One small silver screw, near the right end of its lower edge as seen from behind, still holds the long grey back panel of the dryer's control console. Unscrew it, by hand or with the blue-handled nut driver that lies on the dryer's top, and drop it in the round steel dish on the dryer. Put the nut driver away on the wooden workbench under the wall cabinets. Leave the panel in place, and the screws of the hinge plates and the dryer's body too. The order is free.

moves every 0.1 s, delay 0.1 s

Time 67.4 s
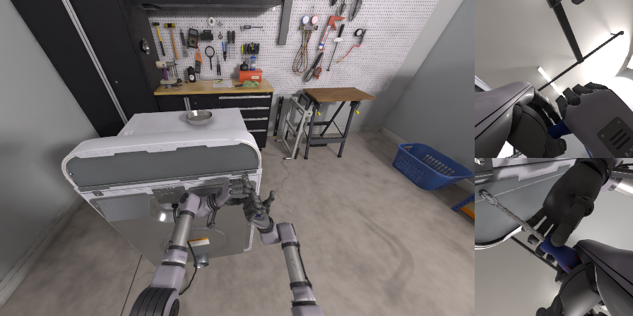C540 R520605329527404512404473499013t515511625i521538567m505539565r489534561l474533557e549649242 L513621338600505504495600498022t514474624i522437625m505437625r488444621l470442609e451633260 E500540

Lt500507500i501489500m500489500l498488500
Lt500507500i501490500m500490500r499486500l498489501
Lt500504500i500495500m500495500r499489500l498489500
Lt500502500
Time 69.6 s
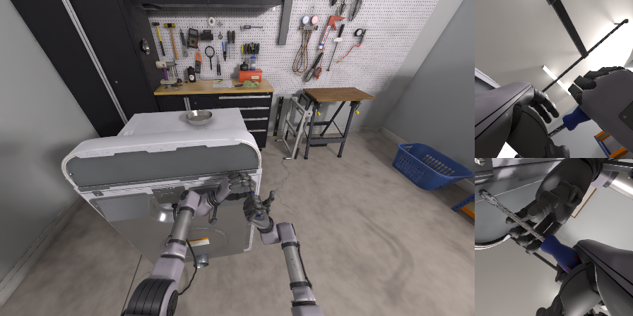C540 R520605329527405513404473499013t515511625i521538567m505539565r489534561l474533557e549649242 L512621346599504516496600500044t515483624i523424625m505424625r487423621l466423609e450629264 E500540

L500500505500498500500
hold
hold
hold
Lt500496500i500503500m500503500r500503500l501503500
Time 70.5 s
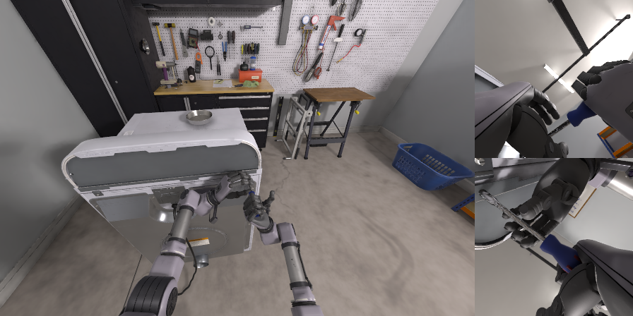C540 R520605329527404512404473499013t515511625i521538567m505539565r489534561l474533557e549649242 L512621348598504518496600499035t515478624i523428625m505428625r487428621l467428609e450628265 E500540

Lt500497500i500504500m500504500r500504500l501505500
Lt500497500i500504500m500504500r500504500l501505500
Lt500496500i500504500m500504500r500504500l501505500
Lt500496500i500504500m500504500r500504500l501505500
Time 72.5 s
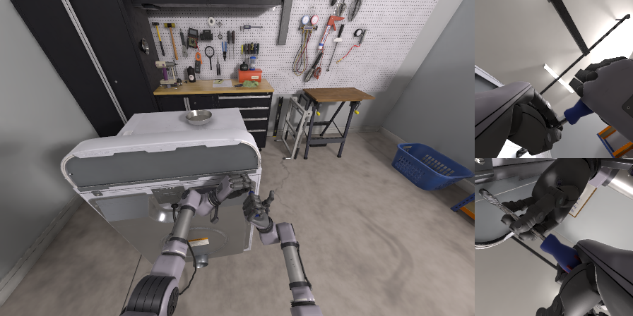C540 R519605329528405513404472499013t515511625i521538567m505539565r489535561l474533557e549649242 L513621348598504518496600499000t514458622i521450624m505449623r489446622l471449610e450627265 E500540

Lm500508496l500504499
hold
hold
hold
Li498519490r501508496l500504499
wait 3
Lt509463478m500507496l499503499
Ll499503499
Ll499504499
Ll499504499
Rt501506500i500503497m500502499r500504497l499503497 Ll499504499
Rt503521500m500503499 Ll499503499
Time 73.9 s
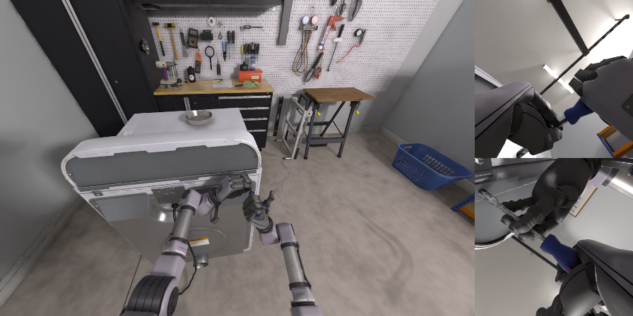C540 R519605329528405513404472500013t515511625i521538567m505539565r489535562l474533557e549649241 L513621348598504518496600500000t514458623i521450624m505450624r489447621l471450610e450627265 E500540

Rt505533497i500503497m500504498r500503496 Ll499503499
Rt506539489i500503496m500504496r500503494 Ll499503499
Rt507539482m500503495r500502493 Ll499504498
Rt506535478i500503495m500502493r500502492 Ll499504498
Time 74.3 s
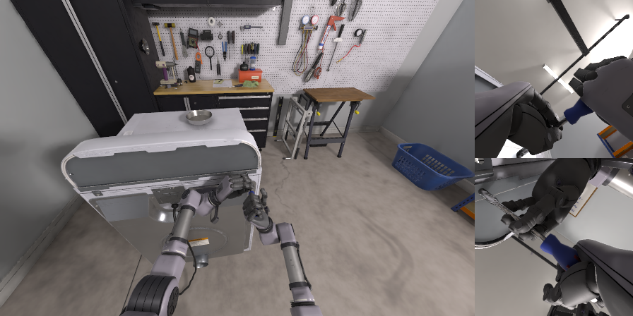C540 R520605328528405513404472500000t521549619i521540566m505541566r489536562l473536554e549649241 L513621348598504518496600500000t514458623i521450624m505450624r489447621l471450610e450627265 E500540

Rt506530476m500502492 Ll499505498
Rt505528477i500502494m500502492 Ll498504499
Rt505527477i500502493 Ll498504499
Rt505527477m500502493 Ll498504499
Ri500501493m500502494r500503494 Lt509464478l498504499
Ll498504499
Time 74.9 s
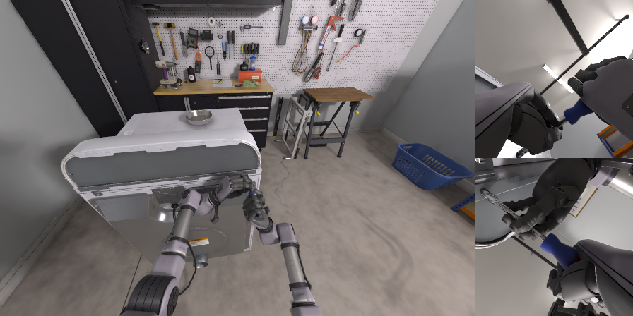C540 R520605328528405513404472500000t524563610i522542565m505540564r489535561l473536554e549649241 L513621348598504518496600500000t515458623i521450624m505450624r489447621l471450609e450627265 E500540

Lm500506497r501508496l498504499
Rt503517484i500499497m500501501r500504498 Li499518491l498504499
Rt503518483i500499495 Ll498504498
Ri500499494m500502501 Ll498504498
Ri500500493m500502499r500503496 Ll498504499
Ri500501492m500501496r500503494 Lt509463478i498520490m500507497l498503499
Rm500500494r500502493 Ll498503499
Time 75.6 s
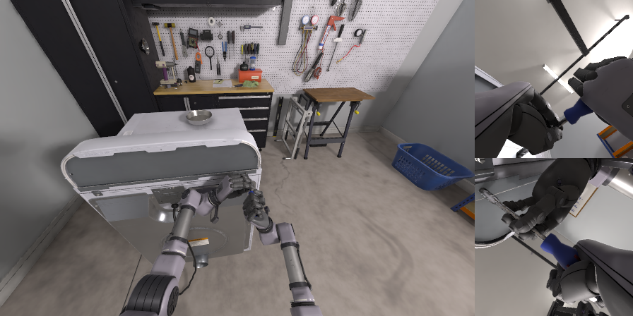C540 R520605328528405513404472500000t524563608i522541565m505541566r489536562l473536554e549649241 L513621348598504518496600500000t515458623i521450624m505450624r489447621l471450609e450627265 E500540

Rt503517484m500500492r500502492 Ll498503499
Lm500506496l498503499
Ri500501497m500500499r500504496 Ll498503499
Ri500501496m500501500 Ll498503499
Rt503516485i500502494m500502500 Lr501508496l498503499
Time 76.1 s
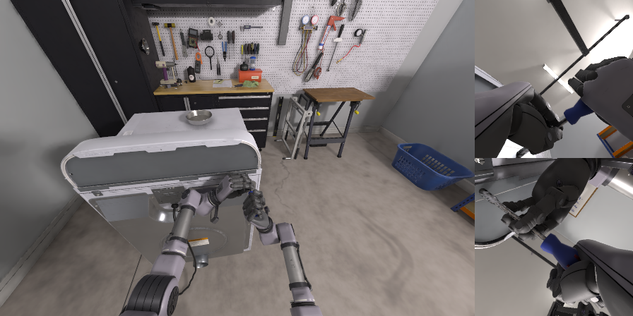C540 R520605328528405513404472500000t524563607i522541565m505540564r489535561l473536554e549649241 L513621348598504518496600500000t515458623i521450625m505451624r489447621l471449609e450627265 E500540

Ri500501493m500502498 Ll498502499
Rt503516484i500501492m500502496r500503494 Lm500506497l498502499
R498499500501499495500m500502495r500502493 Lt508462478l497502499
R496496500503496490500 Ll497502499
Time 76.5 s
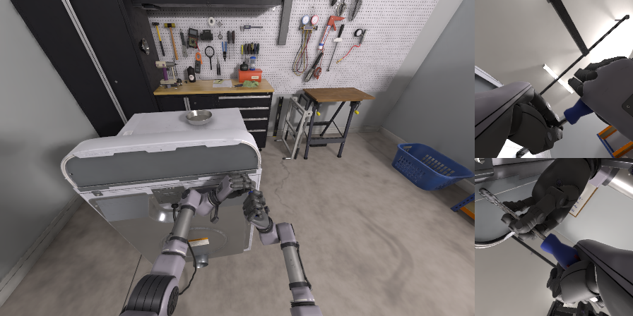C540 R520605328528405513404472500000t525564605i522541565m505541565r489536561l473536554e549649241 L513621348598504518496600500000t515458623i521450625m505451624r489447621l471449608e450627265 E500540

R492495500505493481500i500501498m500499498r500503497 Li498521489m500507496l497501500
R486496499506492472500t503516485i500502497r500504496 Lr501509495l497500500
R482499498506493465500i500503496 Ll497500500
R482502498506495462500t503516484i500503495m500502496r500503495 Lm500509494l497501500
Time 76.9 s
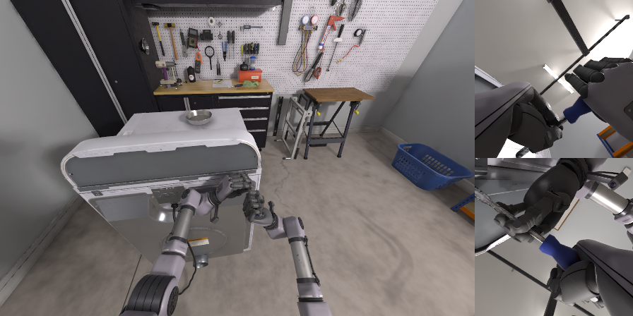C540 R514603328499400509400500491000t525563605i521540565m505539565r489536561l473536554e553648243 L513621348598504518496600500000t515457623i521450625m505451624r489447621l471449608e450627265 E500540

R485503499504497469500i500502495m500503496 Li498522488l497500500
R491501500502499483500i500502494r500503494 Lm500509495l497500500
Ll497500500
R498501501i500503498m500502499r500505500 Lt509464478l497500500
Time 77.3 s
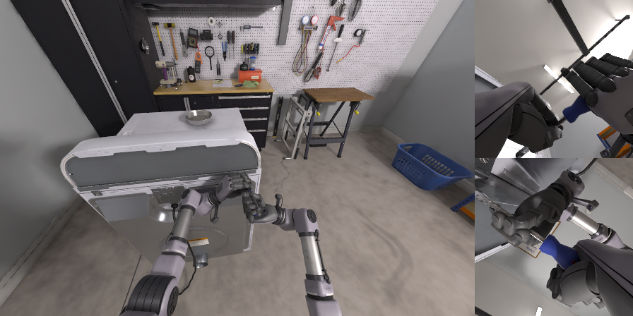C540 R509604327467406504406533490000t525563604i521539565m505539565r489534558l473536554e557647244 L513621348598504518496600500000t515456623i521450625m505451624r489447621l471448608e450627265 E500540

Ri500504497m500503498r499506502 Ll499498501
R496503500501499491500t503516484m500504497r499507503
R490507499503499477500i500503495m500504496r499507503
R487510499504499467500i500502494m500503495r499506500
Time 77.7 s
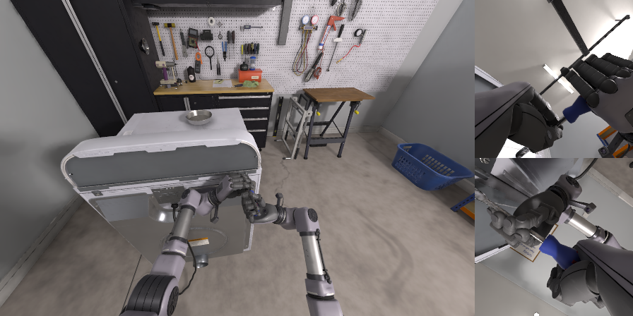C540 R507605327459409502409540490000t525564603i522541565m505541565r489538563l473536554e558647245 L513621348598504518496600499000t515457623i521450625m505452624r489447621l471446609e450627265 E500540

R486513499505499463500t503515484m500503494r500502495 Lt508464478i498523488r501508496l500501500
R489512500503499470500 Li498523487l500501500
R494508501501499482500i500503499m500501500r500497494 Li498523488
R498504501i500504498r500498493 Ll500501500
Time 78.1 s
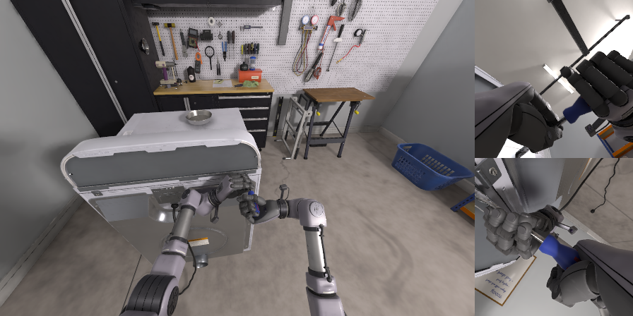C540 R502609326426433498433574494000t525564602i521539564m505539564r489539563l473536554e557645247 L513621348598504518496600499000t515456623i521451625m505452624r489448621l471447609e450627266 E500540

Rt503515484m500503499r500499492
Rm500504497r500501491
R497505500500498490500i500503497r500501491
R494511500502498476500i500503496m500504496r500502491
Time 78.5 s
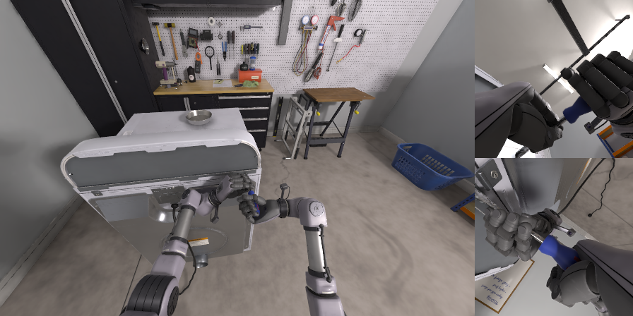C540 R501610326424435498435576495000t526564602i521539565m505539565r489536560l473536554e556645247 L513621348598504518496600499000t515457623i521450625m505452624r489448621l471447609e450627265 E500540

R492516499504497466500
R494518500504498463500i500504498m500500497r500505500
R496515501502498469500m500499495r499506502
R498509501500499483500i500504498m500499494r499507503
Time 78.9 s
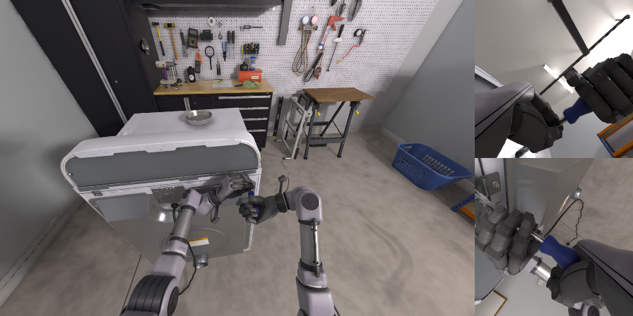C540 R498617325404473495473596500000t526564602i521539565m505540565r489534559l473536554e549642252 L513621348598504518496600499000t515457623i521451625m505452623r489448621l471447609e450627265 E500540

Ri500504497m500500493r499507503
Rt503515484m500503494r500505499
Ri500503496m500503495r500503495 Li498523487l500502499
R500503501499499499500t498481516m500504497r500501491
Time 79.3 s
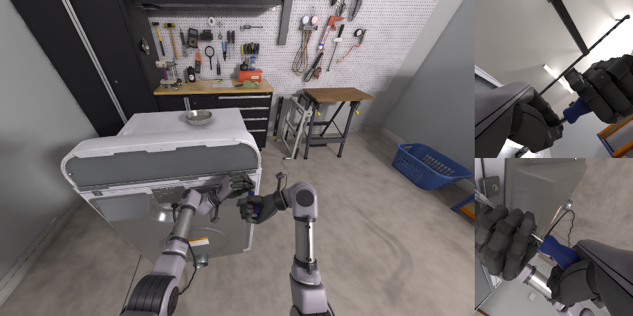C540 R498618325402482495482598500000t526564601i521540565m505538564r489540564l473536554e545640253 L513621348598504518496600499000t515457623i521451625m505452624r489448621l471447609e450627265 E500540

Rt497468518i500503495m500505498
Rt497468513i500503495m500506499r500501491 Ll499500500
Rt496462509m500506499r500501491
Rt496470505i500503497
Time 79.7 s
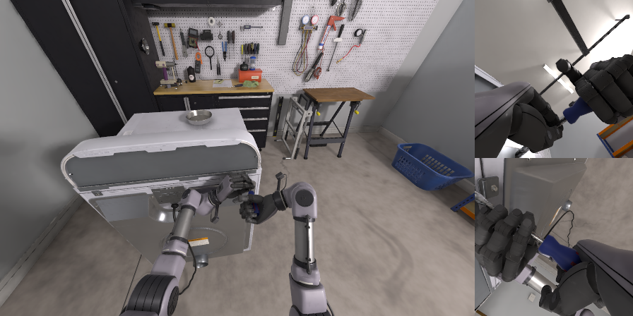C540 R498618325402483495483598500000t523533618i521539565m505541565r489538561l473536554e545640253 L513621348598504518496600499000t515457623i521451625m505452623r489448621l471447608e450627265 E500540

Rt498482502i500504497m500503497r500501491
Rt499495499i500504498m500501495
Rt500501499i500504498m500499493
Ri500504498m500498492r500501490
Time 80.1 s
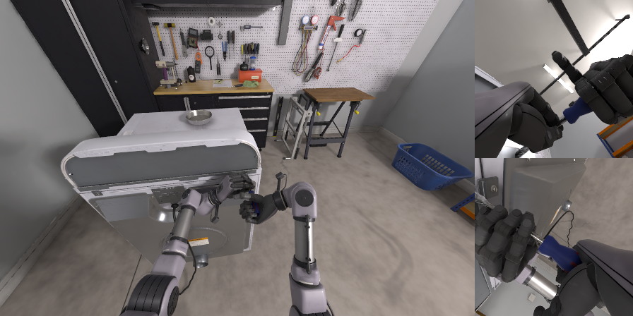C540 R498618325402483495483599500015t520511622i521540566m505542565r489537561l473536554e545639253 L513621348598504518496600499000t515457623i521451625m505452623r489448621l471447608e450627265 E500540

hold
hold
hold
R502495501505500512500 L493499500
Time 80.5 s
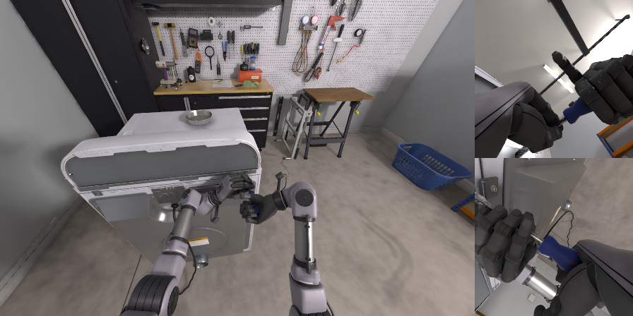C540 R498618325402483495483599500014t520511622i521541566m505539564r489536560l473536554e545639253 L513621348598504518496600499000t515457623i521450625m505452624r489448621l471447609e450627265 E500540

R503489501508502525500 Lt509465479
R506487501505502531500
R506487502501500530500
R504491502500499520500
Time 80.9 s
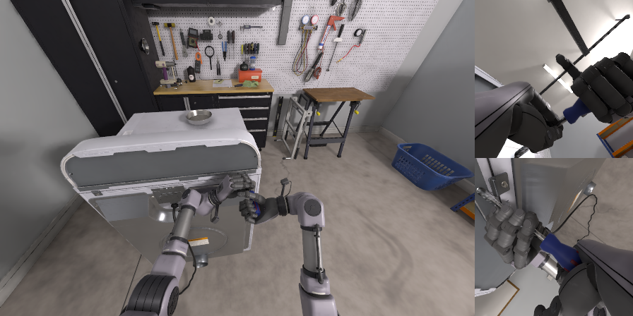C540 R500613326412453497453588506014t520511622i522542566m505539564r489535560l473536554e551644249 L514621348598504518496600499000t516457623i521450625m505452623r489448621l471446609e450627266 E500540

hold
hold
hold
R503494501500498516500
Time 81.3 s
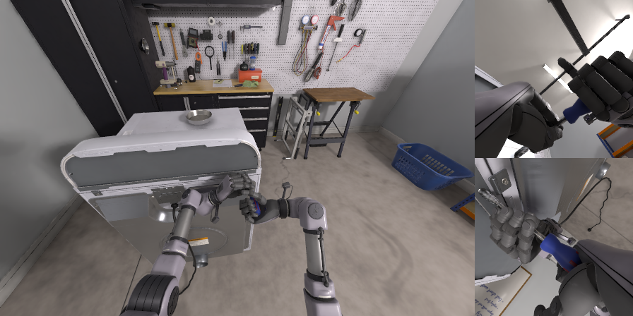C540 R501611326418443499443582505014t520512622i522542566m505539564r489535561l473536554e554646246 L514621348598504518496600499000t516457623i521450625m505453623r489448620l471446609e450627266 E500540

R508489502498498531500
R513487502497499542500
R516488503496499543500
R512492503498499529500i500498497m500502500r500503497
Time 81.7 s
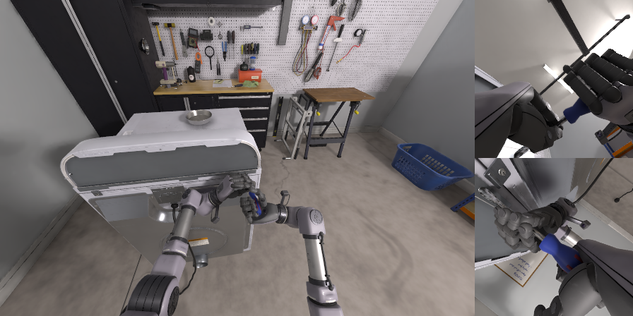C540 R506606327449414503414551502015t520512622i522543566m505539563r489536561l473536554e557649243 L514621348598504518496600499000t516457623i521450625m505453623r489449620l471446609e450627265 E500540

R506497502500499513500t500501501i500497496m500503502r500504497 Lt506461475r500503499
Ri500496495m500504503r500504497
Ri500496494r500503495
R502500501502499503500m500500501r500502494
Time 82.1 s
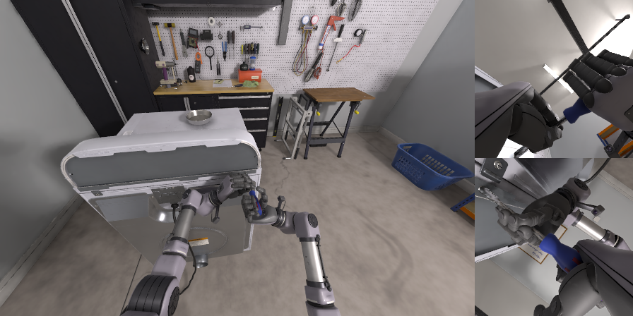C540 R509604327466406505406534500015t520512622i522542565m505543565r489538562l473536554e557650241 L514621348598504518496600499000t515456623i521450625m505452623r489448621l470446609e450627265 E500540

R509498502499499518500i500498494m500498499r500502492
R517497503496500536500
R521500504495500545500
R521502504495501545500i500503499m500498498r500499496
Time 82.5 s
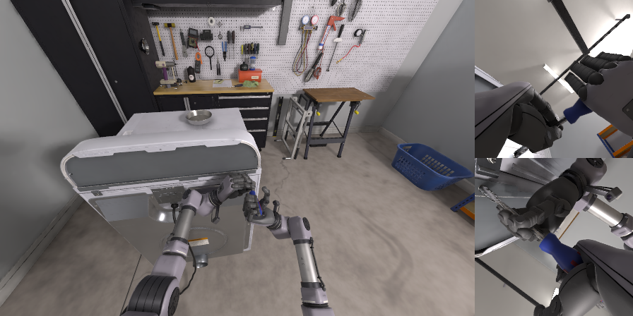C540 R514603328499400510400501500014t520512623i521540564m505541565r489539562l473536554e554650241 L514621348598504518496600499000t515456623i521450625m505452623r489448621l470446609e450627265 E500540

R515503504497501529500i500505500m500498497r500498494
R507502502500500512500i501506500m500499498r500499492
R503501501502500502500i500504498r500501491
Ri500501496r500501491 L491498501
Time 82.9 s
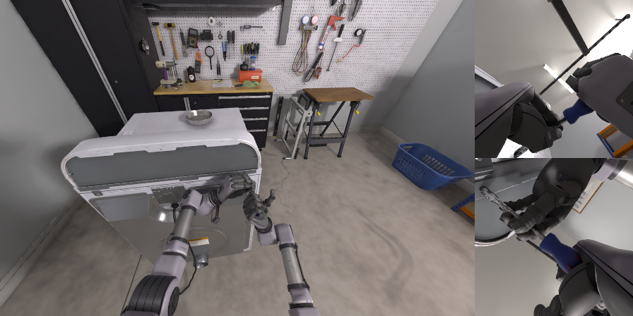C540 R521604329533407515406466501015t520512623i522545566m505540564r489537561l473536554e547649241 L514621348598504518496600499000t515456623i521450625m505452623r489448621l470446609e450627265 E500540

Ri500498494
hold
R501500503502500501500 L489497501
R501500506501500502500i500498498m500501500r500502496 L487496502
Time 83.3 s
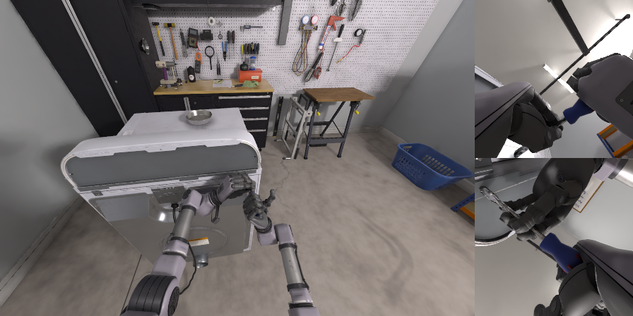C540 R521604329534407514406466501014t520512623i522543565m505540564r489537561l473536554e547649241 L514621348598504518496600499000t515456623i521450625m505452623r489448621l470446609e450627265 E500540

R501500508501500502500i500497497r500503495 L485495502
R501500509502501502500i500497496 L483495503501499499500
R501500508503501501500i500497495r500502493 L483495503
Ri500498494m500499500r500502491
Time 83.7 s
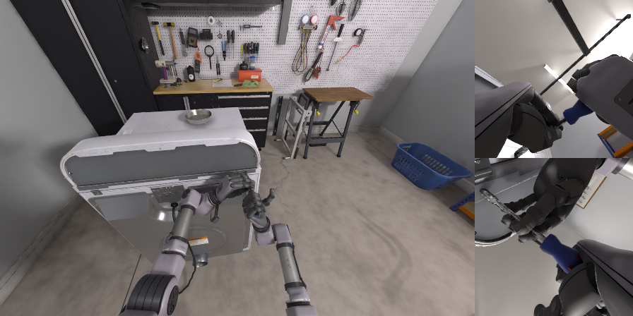C540 R521604330538409517408461501014t520513623i522542565m505541564r489538561l473536554e545648242 L513621348598503519497600499000t514457623i521450625m505452624r489448621l470446609e450626266 E500540

Ri500499493m500498499
hold
Rt500499502i500501499m500500499r500500497
Rt502516501r500500496
Rt503529499i500502498m500501499r500501494
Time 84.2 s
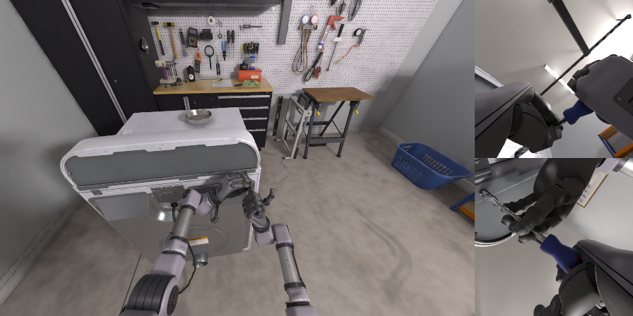C540 R521604330539410518408460501014t520512624i522542565m505540564r489538561l473536554e545648242 L513621348598503518497600499000t514457623i521450625m505452624r489448621l470446609e450626266 E500540

Rt504537493i500501496m500501498r500501492
Rt505538485i500500495m500501498r500501491
Rt505537478i500499493
Rt504534475i500498493m500499498r500501491
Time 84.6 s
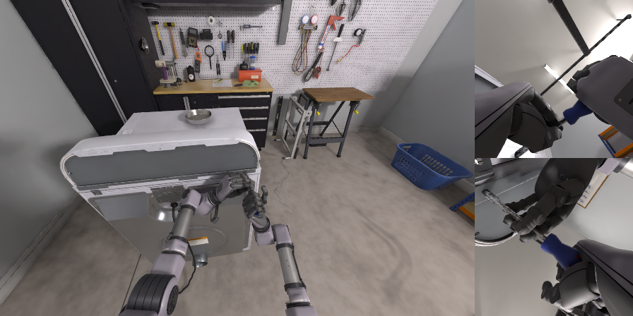C540 R521604330539410518408461502000t525548617i522544565m505541564r489538561l473536554e545649242 L513621348598503518497600499000t514457623i521450625m505452624r489448621l470446609e449626266 E500540

Rt503530473i500497493m500498498
Rt503527475i500496493m500497498
Rt503525477i500496494m500497499
Ri500496494
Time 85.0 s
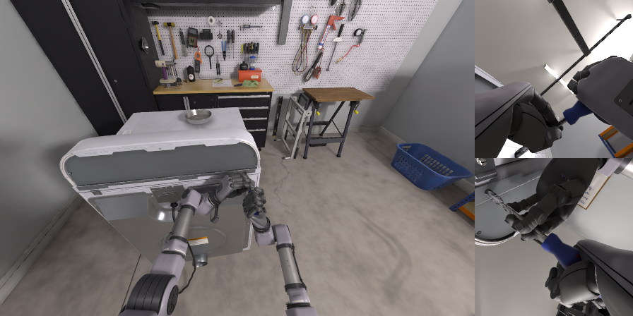C540 R522605330539409518408461503000t527563604i522543565m505539564r489539561l473536554e545649241 L513621348598503518497600499000t514457623i521450625m505452624r489448621l470446609e449626266 E500540

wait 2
Rt502518487i500501497m500504499r500498496
Rt502519486m500506500r500498495
Ri500501495m500506500r500497494
Ri500501493m500504498r500497493
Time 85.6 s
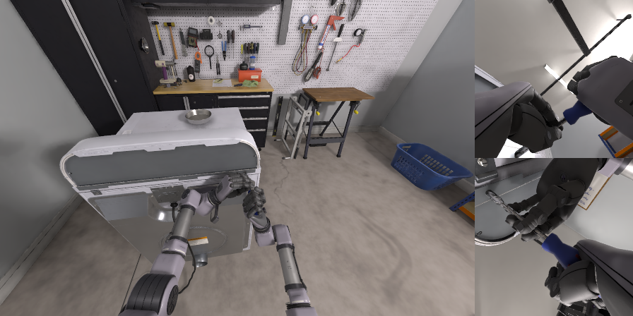C540 R522605330539409518408461504000t528563605i522542565m505541565r489539561l473536554e545649241 L513621348598503518497600499000t514457623i521450625m505452624r489448621l470446609e449626266 E500540

Ri500500492m500500497
Ri500501492m500496496r500497492
Rt501519484m500492496r500498492
hold
Ri500499498m500498500r500499496
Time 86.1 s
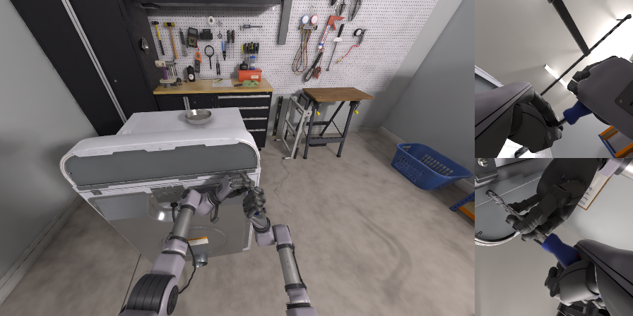C540 R522605330538409518408462504000t528563605i522542565m505541564r489538561l473536554e545649241 L513621348598503518497600499000t514457623i521450625m505452624r489448621l470446609e449626266 E500540

Ri500499497m500503501r500498495
Rt501519485i500498495m500506501r500498493
Rt501519486i500499493m500506501
R497498506506498498500m500506499
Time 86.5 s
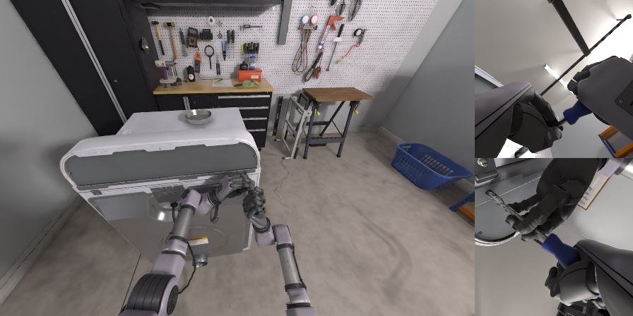C540 R522605330539409518408461504000t527563605i522542565m505540565r489539562l473536554e545649241 L513621348598503518497600499000t514457623i521450625m505452624r489448621l470446609e449626266 E500540

R493497505509493492500t502519486i500500493m500503498r500498492l500501501
R488496504511488485500
R484496504512485478500
R480497503511485472500i500500497m500492497r500501496l500499499
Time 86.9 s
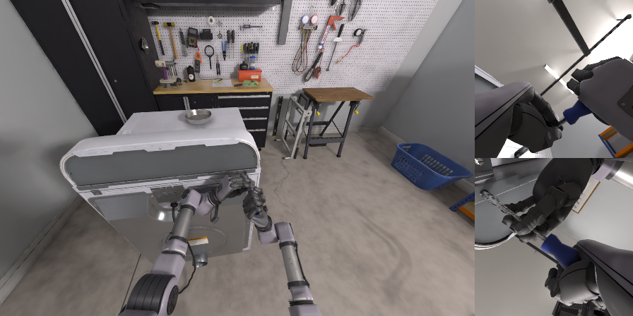C540 R520604330528405516404471496000t527563607i522542565m505545565r489537561l473537555e548648243 L513621348598503518497600499000t514457623i521450625m505452624r489448621l471446609e449626266 E500540

R477500503510488465500t502519486i500500495r500503496
R477503503509491464500i500500493m500492496r500504496
R483503505506494475500t502519486m500495494
R490502506504494489500t502519486m500500494r500503495
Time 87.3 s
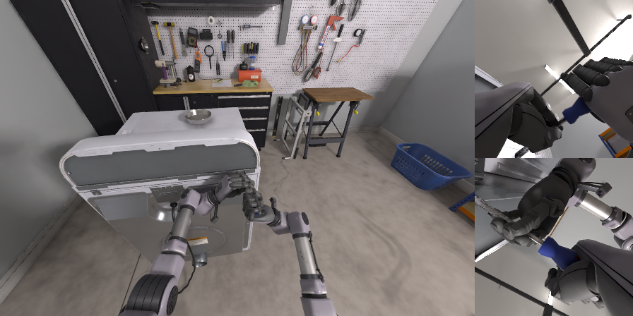C540 R511604329483402509402516485000t527563608i521541567m505537565r489536561l473536554e555647246 L513621348598503518498600499000t514457623i521450625m505452624r489448621l471447608e449627266 E500540

R494502506m500504496
hold
R496501506502497501500i500501493m500507503r500503497
R501500503502501509500t502519486i500500492m500508503r500504497 L485497503
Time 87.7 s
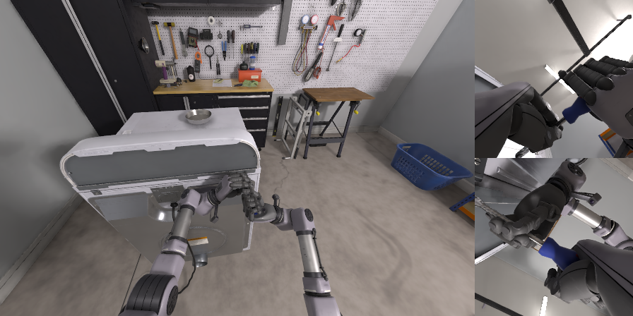C540 R510604328474404507404525484000t528562609i521541567m505536563r489536560l473536554e556646246 L513621348598503518497600499000t515457623i521450625m505452624r489448621l471447608e449627266 E500540

R506500501501505518500i500500492m500508503 L487497503
R511500501499508526500t501519487i500500492m500507502 L488498503
R515502502497510531500i500500492m500504497r500503495 L489498503
R516503503496507530500i500500492m500500493 L491497503
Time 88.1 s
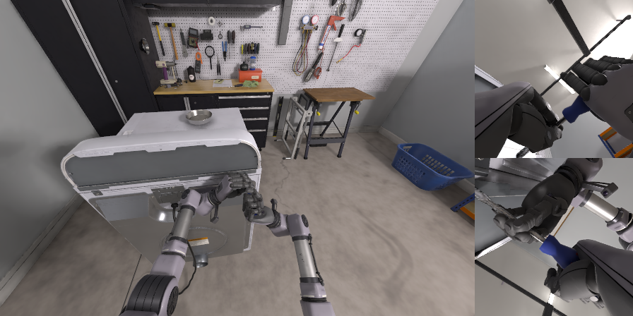C540 R514603328498400509400502493000t528563610i522543567m505544568r489536561l473536554e553648243 L513621348598503518497600499000t515456623i521450625m505452624r489448621l471447608e450627266 E500540

R513504504496504524500 L492497503
R509502503498502514500t501519486i500498493m500493496r500503495
Ri500499493m500492496
Rt501520486i500500492m500492496r500502493
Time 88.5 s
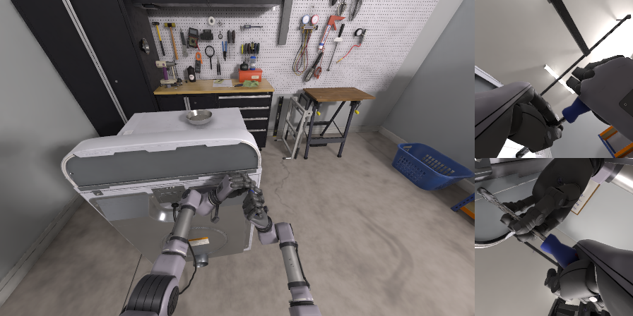C540 R520604329532406514405468500000t528563611i522543567m505544568r489536562l473536554e548649242 L513621348598503518497600499000t515456623i521450625m505452624r489448621l471447608e450627266 E500540

Rt501520486m500496493r500501491
Rt499501501i499495501m500496503r500496503l500498505
Rt495466514i500497504m500501511r500501510l500500508
Rt495466512i500499506m500501512r500501511l500500509
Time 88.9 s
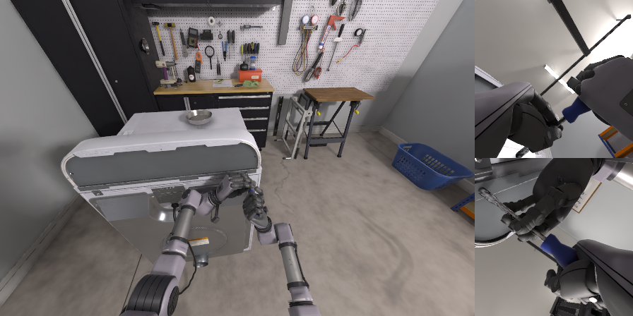C540 R520605329533407514406467500000t527561613i522543568m505534564r489534563l473535555e547649242 L513621348598503518497600499000t515456623i521450625m505452624r489448621l471447608e450627266 E500540

Rt496468507i500501508m500503512r500503511l500501509 L491498503
Rt497473500i500502508m500503511r500503511
Rt498476499i500500507m500501509r500501508l500499505 Lt507463476r500505498
Ri500498504m500500507r500499506l500499504
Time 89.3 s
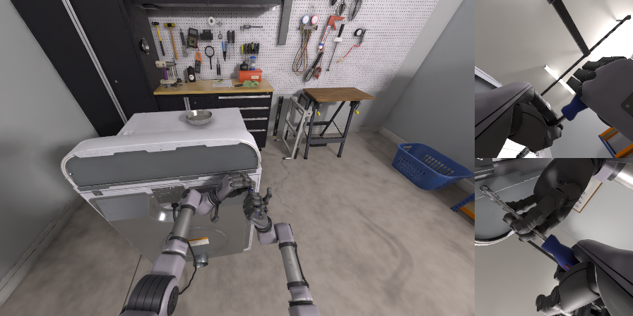C540 R521604329533407513406466501003t522521625i521542578m505536581r489536578l474535567e547648242 L513620348598503518497600500000t515455622i521449625m505452624r489448621l471447608e450627266 E500540

Rt499492499i499494500m500498505r500498504l500499504
Ri499492498m500499505r500498505l500499504 Li498526486
Ri499492498m500499505r500499505l500499504
Ri499493499m500499506r500499505l500499504
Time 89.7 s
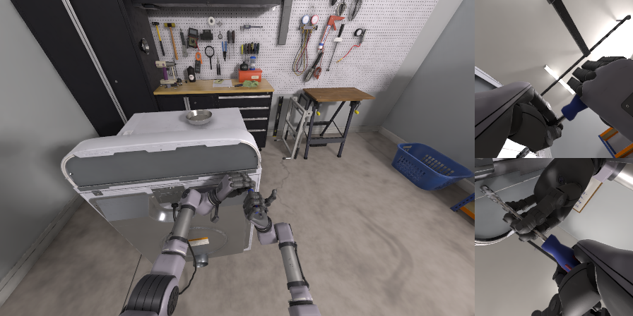C540 R521604329533407513406466501016t520505624i521537581m505535589r490535586l474534572e547648242 L513620348598503518497600500000t515455623i521449625m505452624r489448621l471447608e450627266 E500540

Ri500496502m500500506r500500505l500499504
Ri500501507m500500506r500500505l500500504
Ri500506512m500500506r500500506l500500505
Ri500508512m500501506r500501506l500500505
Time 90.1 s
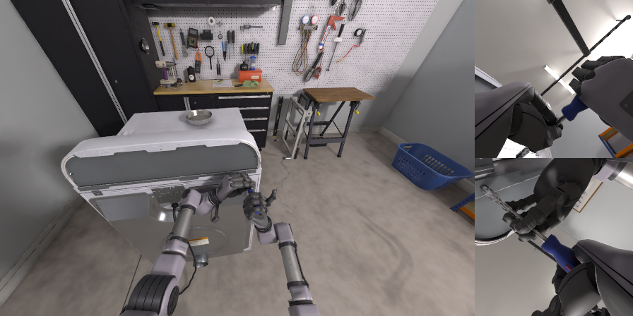C540 R521604329534407513406466501014t520505624i520532585m505535597r490535593l474533578e547648242 L513620348598503518497600500000t515455623i521448625m505452624r489448621l471447608e450627266 E500540

Ri501509511m500501504r500501505l500500504
Ri500507509l500500504
Ri500502505l500501505
Ri499494500l500501505 Lt506464477
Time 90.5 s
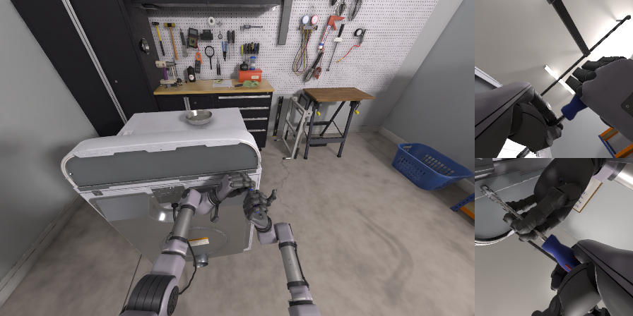C540 R521604329534407513406466501019t520505624i521543600m505536603r490535600l474533584e547648242 L513620348598503518497600500000t515455622i521448625m505452624r489448621l471447608e450627266 E500540

R500499503i499492499l500501505
R499499506i499492499l500501505
R499499507i499492498l500502504
R500499508i499493499 Lt507464477
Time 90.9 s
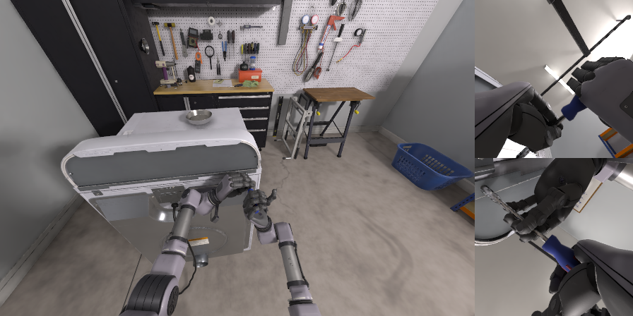C540 R521604329533407513406466500017t520505624i520537602m505536603r490536600l474535591e547648243 L513620348598503518497600500000t515455622i521448625m505452624r489448621l471447608e450627266 E500540

Ri500498502
Ri500505507
Ri501512509
Ri501510505
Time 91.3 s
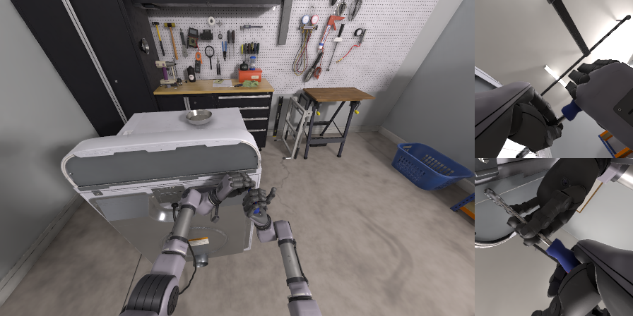C540 R520604331534407513406466500015t520505624i520534605m505536603r490536600l474536593e547647244 L513620348598503518497600500000t515455622i521448625m505452624r489448621l471447608e450627266 E500540

Ri500501497m500498493r500496492l501496494
Ri499492491m500492487r501491487l501492490
Ri499492493m500491486r500492487l501493492
Ri500496497m500495488r500493487l501497497
